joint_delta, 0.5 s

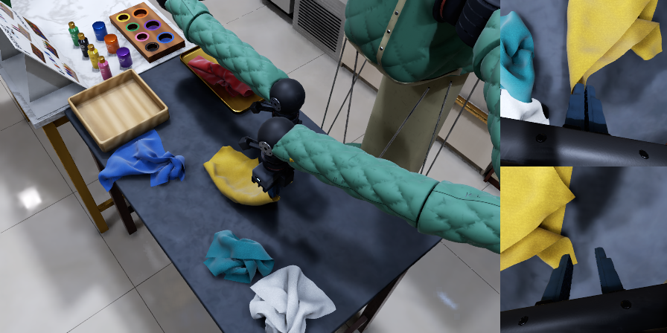R joints 72 24 -96 124 -112 88 144, 500 70 75, 1 0 -100, -67 -74 -1, 30. L joints 91 53 -107 124 81 -77 -6, 620 210 137, 0 0 -100, -98 -21 0, 2. Torso joints 726. Base. Camera 992 712 1104, -30 -50 -81, -86 51 0

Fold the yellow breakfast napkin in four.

R469456476449454471472500 L500499500500500500500498 B500500500
